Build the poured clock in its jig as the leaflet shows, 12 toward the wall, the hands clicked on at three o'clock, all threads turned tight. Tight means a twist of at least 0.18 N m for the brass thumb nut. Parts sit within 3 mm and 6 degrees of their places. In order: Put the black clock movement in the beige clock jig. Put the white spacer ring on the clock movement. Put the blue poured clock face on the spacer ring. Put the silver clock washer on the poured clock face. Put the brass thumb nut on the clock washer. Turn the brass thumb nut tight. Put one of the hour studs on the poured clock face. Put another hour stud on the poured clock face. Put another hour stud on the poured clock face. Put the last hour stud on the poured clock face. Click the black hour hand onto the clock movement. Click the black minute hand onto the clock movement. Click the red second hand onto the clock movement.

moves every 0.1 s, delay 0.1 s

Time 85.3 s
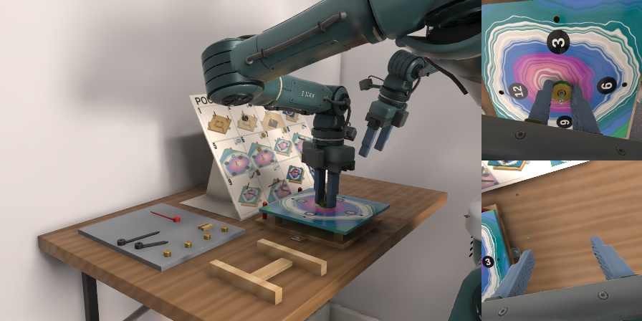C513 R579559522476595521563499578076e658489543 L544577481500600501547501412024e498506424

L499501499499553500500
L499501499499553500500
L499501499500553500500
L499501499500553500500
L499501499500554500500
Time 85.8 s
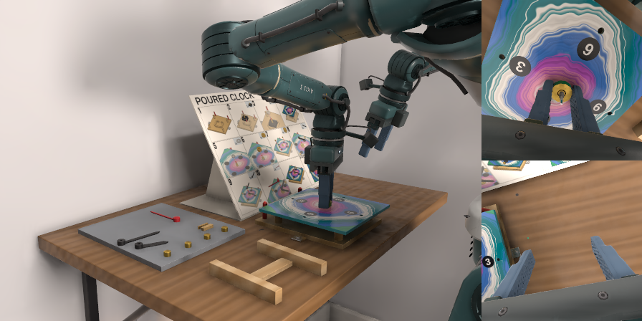C513 R579559522476595521563499578076e658489543 L544577481500600501455501411024e497500426

L499501499499553501500
L499501499500553501500
L499501499500549500500
L499501499500542500500
L500501500499529500500
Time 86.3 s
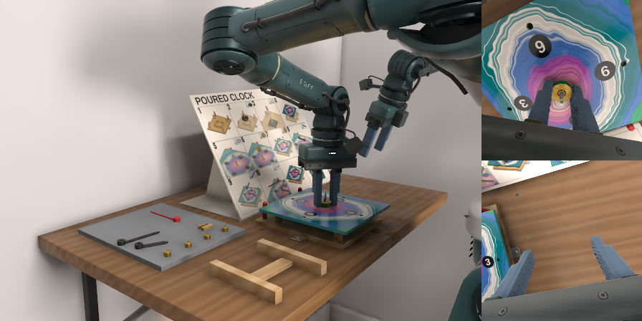C513 R579559522476595521563499578076e658489543 L544577481500600501403500477024e497495428

L500501500499513501500
hold
L500501499500500500500
hold
L500501499500500500510
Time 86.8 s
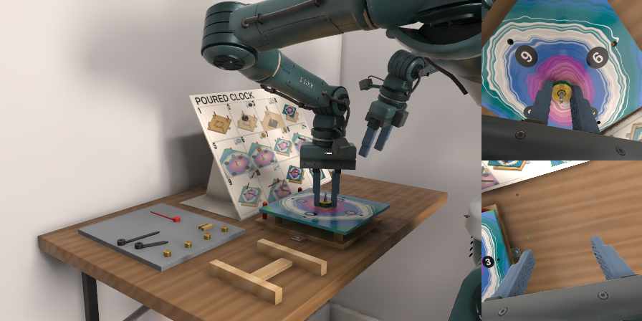C513 R579559522476595521563499578076e658489543 L544577481500600500401499511024e497493429

hold
hold
L500500501
hold
L500499501500491500500
L500499500500477500500
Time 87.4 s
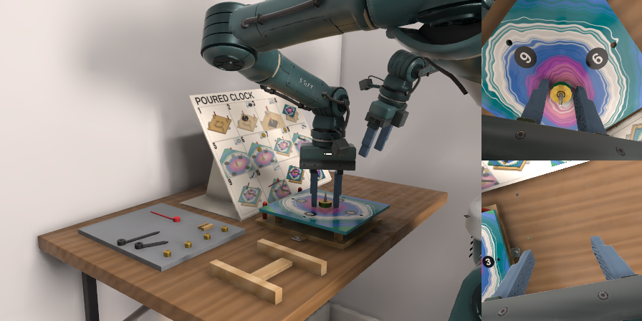C513 R579559522476595521563499578076e658489543 L544577481499600500401499511034e497494429

L500500500500463500500
L500501500500454500500
L500500500500449500500
L500500500500447500500
L500500500500447500500
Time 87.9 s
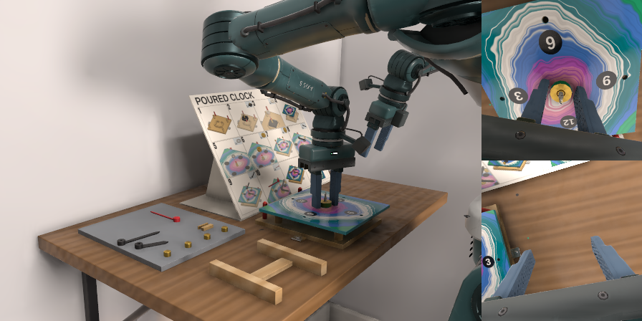C513 R579559522476595521563499578076e658489543 L544577481500600500415500447034e497497428

L500500500500448501500
L500500500500447500500
L500500500500447500500
L500500500500447500500
L500500500500448501500
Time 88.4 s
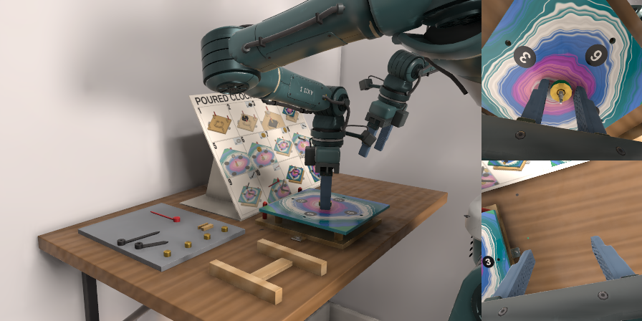C513 R579559522476595521563499578076e658489543 L544577481500600500495500400034e497503425

L500500500500448500500
L500500500500448500500e502509496
L500500500500447500500
L501500501500447500500
L500501500500447501500
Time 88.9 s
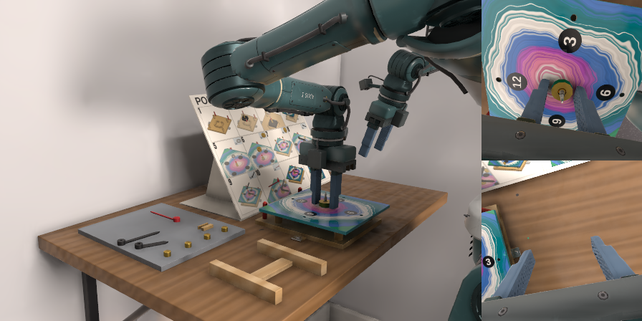C513 R579558522476595521563499578076e658488543 L544577481500600500578500438034e498508422

L500500500500447501500
L500500500500448500500
L500500500500448500500
L500500500500447500500
L500500500500448500500
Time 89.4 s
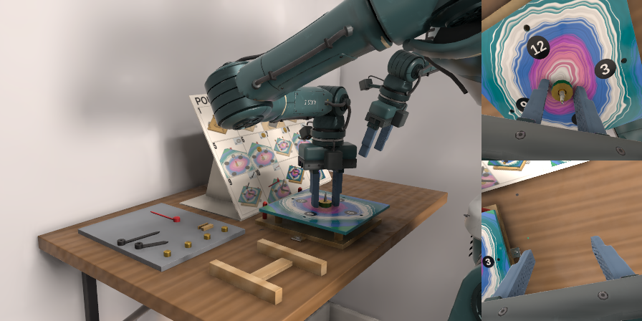C513 R579559522476595521563499578076e658489543 L544577481500600500598500518034e500516420

L500500501500448501500
L500500501500447501500
L500500500500452500500
L500500500500458500500
L500500500500472500500
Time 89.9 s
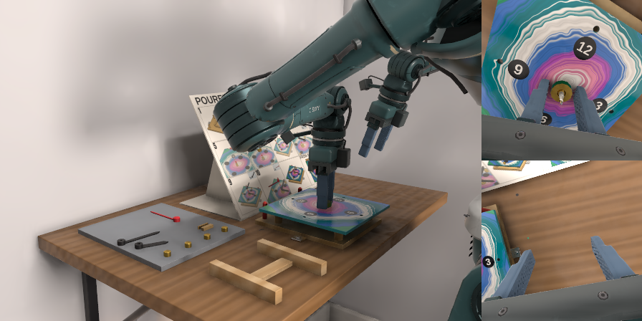C513 R579559522476595521563499578076e658489543 L544577481500600500535500594034e504523417

L500500500500487500500
L500500500
L500500500500500500466
hold
hold
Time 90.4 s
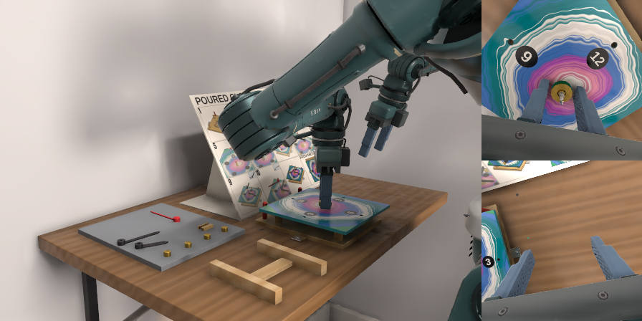C513 R579559522476595521563499578076e658489543 L544577481500600500510500600034e506525416

hold
hold
hold
L500500500500515500500
L500500500500531500500
L500500500500544500500
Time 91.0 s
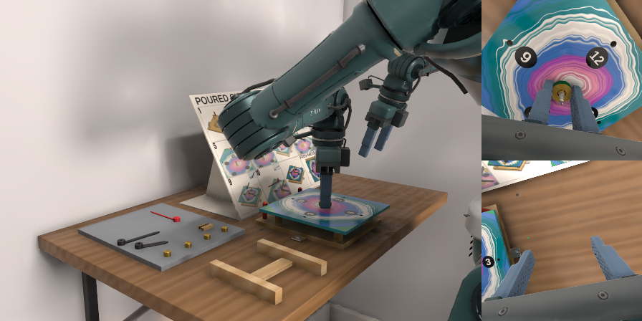C513 R579559522476595521563499578076e658489543 L544577481500600500512500599024e505525416

L500500500500551500500
L500500500500554500500
L500500499500554500500
L500500499500555500500
L500500499500555500500
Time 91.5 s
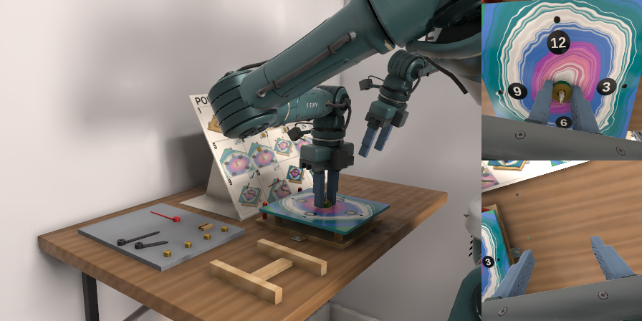C513 R579559522476595521563499578076e658489543 L544577481499600500588500548024e501517419

L500501499500555500500
L500501499500555500500
L500501499500555500500
L500501499499555500500
L500501499499555500500
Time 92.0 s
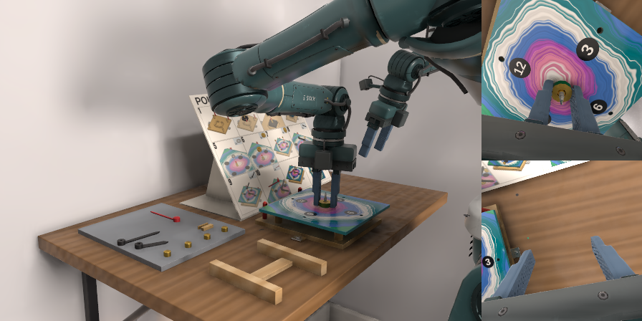C513 R579559522476595521563499578076e658489543 L544577481499600501588501452024e498510422

L499501499500555500500
L499501499499555499500
L499501499499555500500
L499501499499555500500
L499501499499555500500
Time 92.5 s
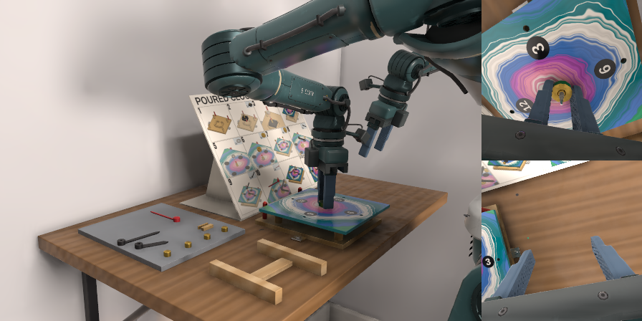C513 R579559522476595521563499578076e658489543 L544577481499600501508501400024e497503425

L499501499500555500500
L499501499499555500500
L499501499499550500500
L499501499500545500500
L499501499500538500500
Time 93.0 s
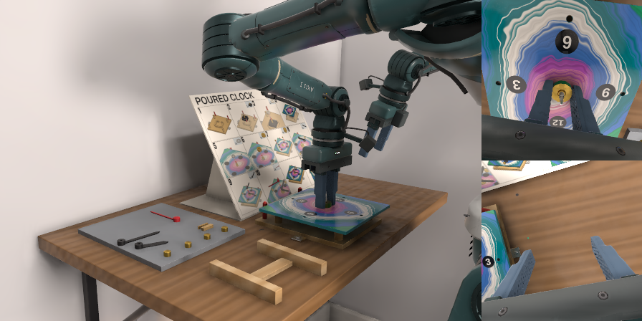C513 R579559522476595521563499578076e658489543 L544577481500600501422500438024e497497428

L499501499499533500500
L499501499499527500500
L499501499500522500500
L500501499500517500500
L500501499499513501500
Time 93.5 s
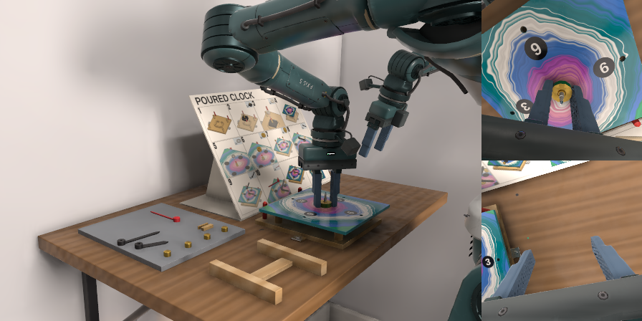C513 R579559522476595521563499578076e658489543 L544577481500600501401500486024e497494429

hold
L500501499500503500500
hold
hold
L500501499499499500500
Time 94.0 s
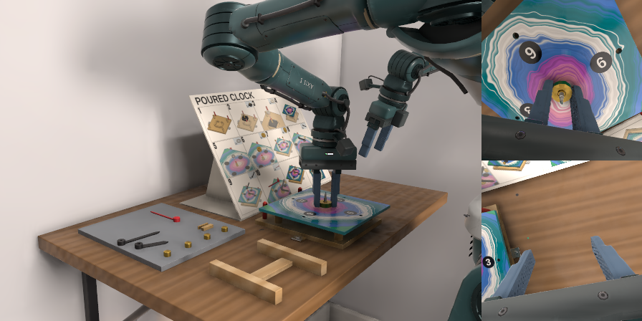C513 R579559522476595521563499578076e658489543 L544577481500600501400500500024e497494429

L500501499499498500515
hold
L500500500500498500500
L500500501500499500500
hold
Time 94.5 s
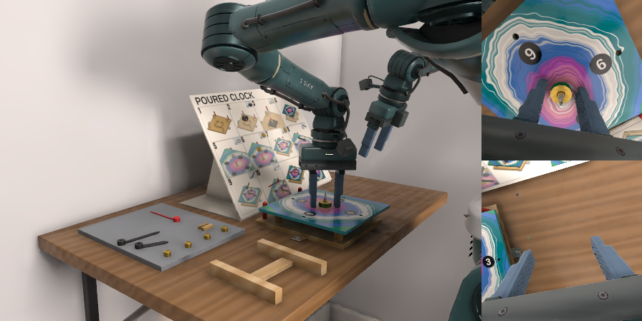C513 R579559522476595521563499578076e658489543 L544577481499600500400499498039e497494429

L500500500
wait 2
L500486500
L499474500500498500486
L495472499500489499500
L490480497499480498500
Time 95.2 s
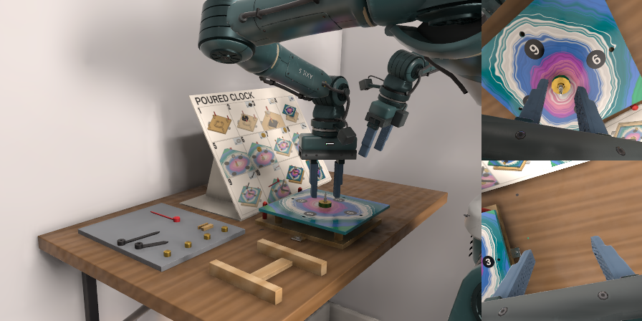C513 R579559522476595521563499578076e658489543 L544571481500600500400500496032e496491429

L486489495498474498500
L485498495497472498500
L485502495497471498500
L486502495498471498500
L486502495498471497500
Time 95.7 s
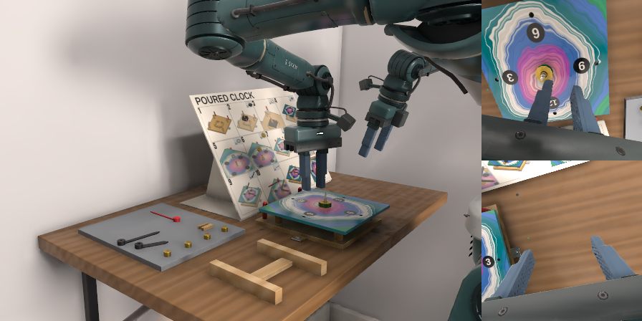C513 R579559522476595521563499578076e658489543 L537567478504600498411502454025e492489422

L486502495498471497500
L485502496498471498500
L485502496498471498500
L485502496498471498500e494500486
L485502496498471498500e494499486
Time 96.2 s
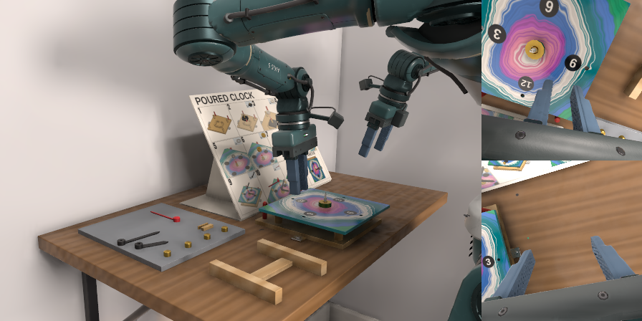C513 R579559522476595521563499578076e658489543 L529568476510599498452504412025e489492414

L485501496498471498500
L485501496498471497500
L486502496498471497500
L486502496498471498500
L486502496499471498500
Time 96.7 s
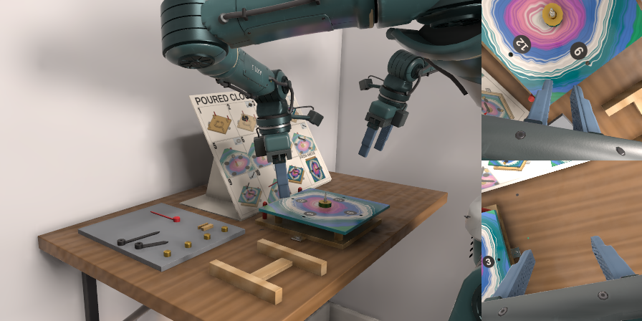C513 R579559522476595521563499578076e658489543 L521569473515599502503501400025e486492406

L486502496500471498500
L486502496502471498500
L486502496503471499500
L486502496503471499500
L486502496503471499500e498500482
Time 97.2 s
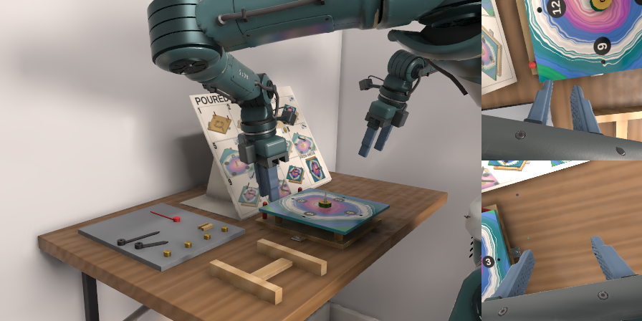C513 R579559522476595521563499578076e658489543 L514570471515598512549503413025e484494396

L486502496503471499500e498498483
L486501496503471499500
L485502496503471498500
L485502496503471498500
L485502496503471499500
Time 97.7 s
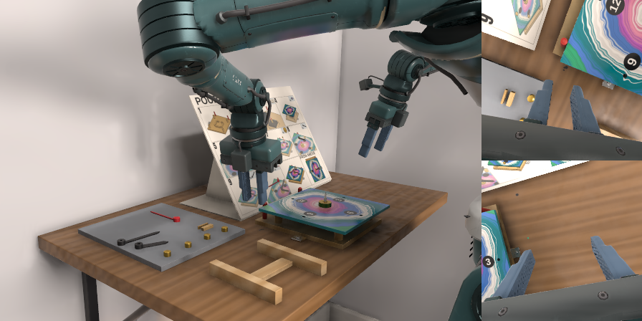C513 R579559522476595521563499578076e658489543 L506571469508597525589504455025e483494387

L485501496503470499500
L485502495503470499500
L485502495503471499500
L485502495503471499500
L486502495503472498500
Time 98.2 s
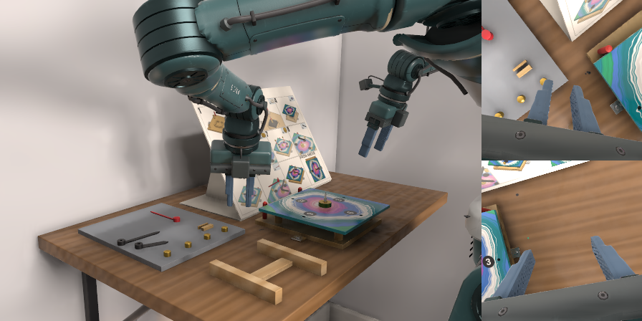C513 R579559522476595521563499578076e658489543 L498572466494595531600504507025e484497380

L487502495503475498500
L489504496502479499500e501502497
L493510497501487500500
L497515499500494500500
L500512500
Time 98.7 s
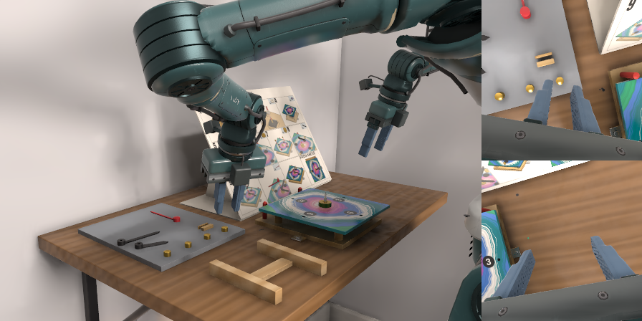C513 R579559522476595521563499578076e658489543 L492575464485594531591501542025e485499377

L500504500
hold
hold
L498506503
L496512506
L496516507
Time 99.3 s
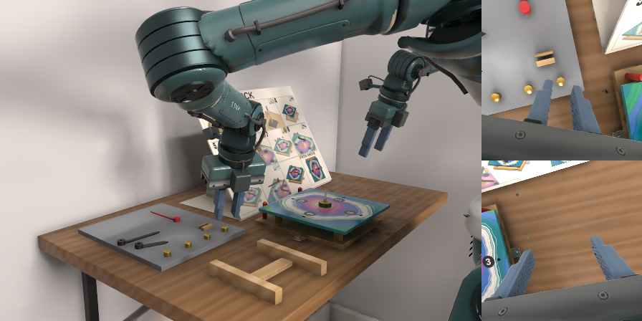C513 R579559522476595521563499578076e658489543 L492578465485594531591501542025e485501378

L497515506501500500500
L499512503
L500508501
hold
hold
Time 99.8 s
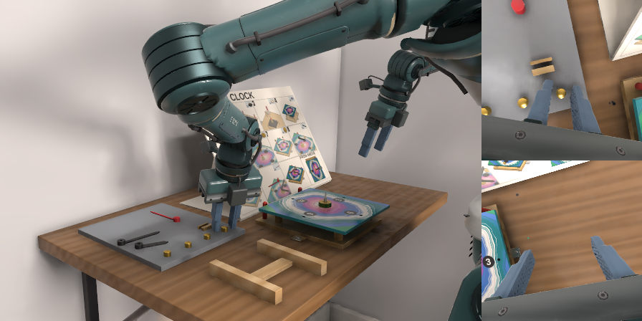C513 R579559522476595521563499578076e658489543 L491584467485594531591500542025e486504381

L499500500500500500475
hold
hold
hold
hold
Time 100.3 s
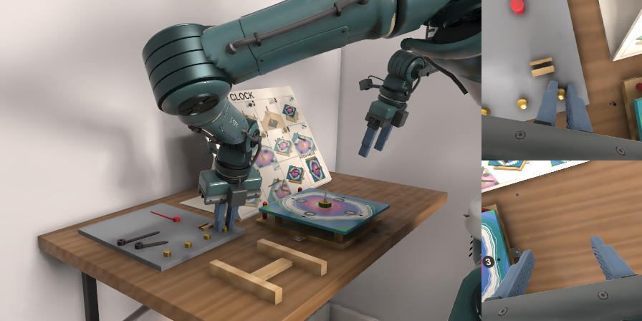C513 R579559522476595521563499578076e658489543 L491585467485594532591500542012e486504381

hold
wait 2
L501488500
L504476502500501501500
L518473512500502500500e496490510
L533478522500504500500
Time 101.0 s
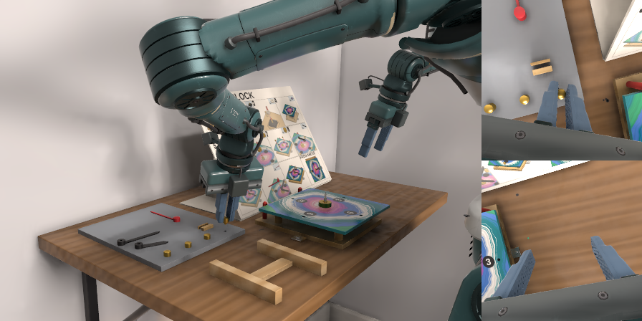C513 R579559522476595521563499578076e658489543 L491580467485594532591501542012e486503380

L544485530500506500500
L549491533500506500500
L550495533500506500500
L548495532500506500500e512507545
L542496528500505500500e512504540
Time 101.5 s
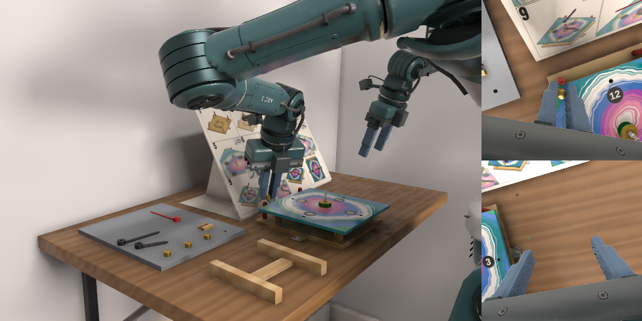C513 R579559522476595521563499578076e658489543 L516572484488594533595501532012e487505398

L533497522500504500500
L520503513
L509508506
L503508501
L501503500501501500500
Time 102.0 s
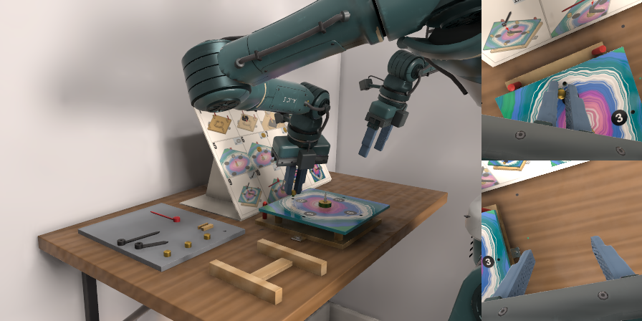C513 R579559522476595521563499578076e658489543 L528573492490594533596501528012e492507412

hold
hold
L500501500
L500501502
L500501505
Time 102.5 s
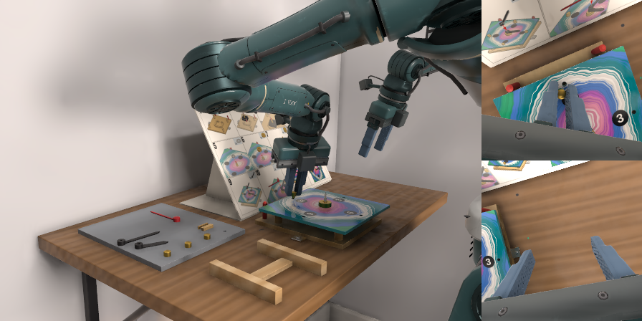C513 R579559522476595521563499578076e658489543 L528574492490593534596501527012e493508412

L500500506
L499500505
L500501505
L500503504
L500504502
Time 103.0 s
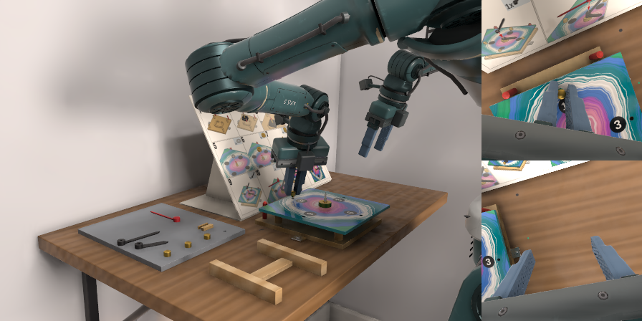C513 R579559522476595521563499578076e658489543 L528574495490594534596501527012e493508414

L500505501
L500505500
L500505500
hold
L500501500
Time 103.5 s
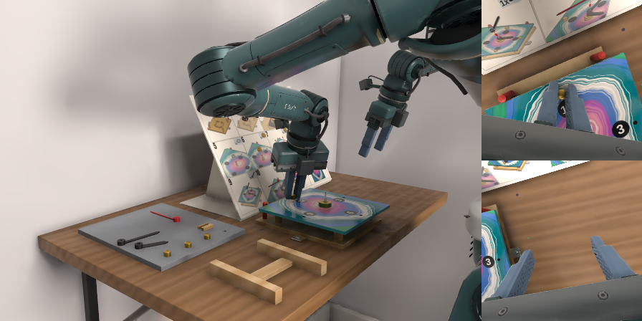C513 R579559522476595521563499578076e658489543 L528577495490593534596501527012e494509414

hold
hold
L500501500499500500513
hold
hold
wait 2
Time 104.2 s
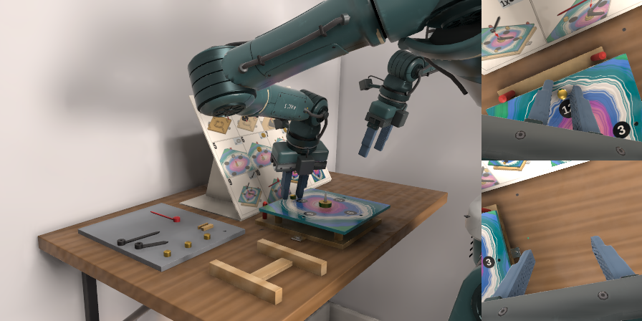C513 R579559522476595521563499578076e658489543 L528577495490594533596501527024e494509415

hold
L498491498
L493483493500499500500
L479486482500496500500
L467496470500493499500
L458502463500492499500e484491455
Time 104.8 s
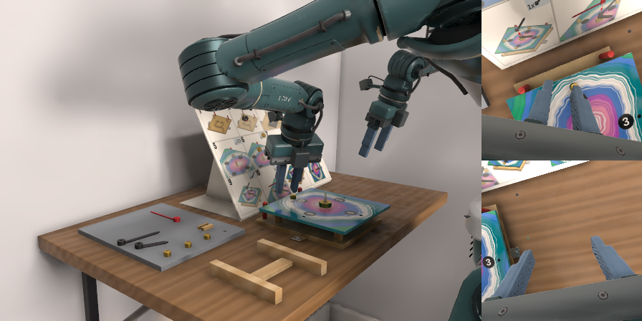C513 R579559522476595520563499578076e658489543 L522572490489594533595501531025e491507410

L457503461500492500500e486489453
L457504461500492500500e490490453
L457504461500492500500e493490453
L458503462500493500500
L460503464500493500500
